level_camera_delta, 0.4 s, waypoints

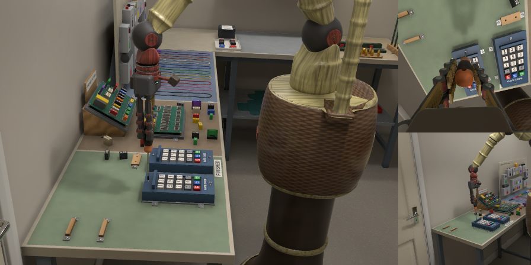R -123 578 1165, 1 100 -2, 26 2 97, 31. Base. Camera 797, 2 44 90, 100 -5 0

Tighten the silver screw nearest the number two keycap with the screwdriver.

R500500500501390500491 B500499500
